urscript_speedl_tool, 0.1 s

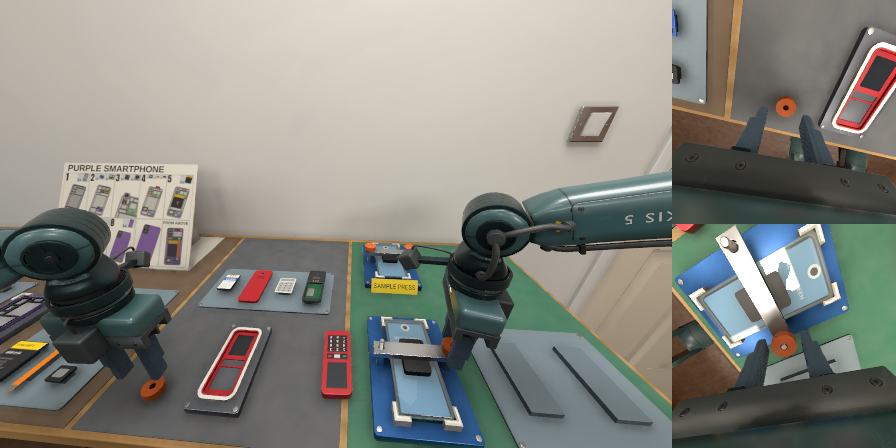R 181 318 234, 0 100 0, 29 0 96, 41. L -283 326 204, 1 100 0, 100 -1 -3, 41. Base. Camera 1207, 0 43 90, 100 0 0

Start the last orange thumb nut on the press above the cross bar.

speedl(in_tool([-0.016, 0.016, -0.090, 0.00, 0.00, 0.00]), a=5) # right
rq_move(161) # right
speedl(in_tool([0.000, 0.000, 0.040, 0.00, 0.00, 0.26]), a=5) # left
rq_move(160) # left
set_base([0.000, 0.000, 0.00])
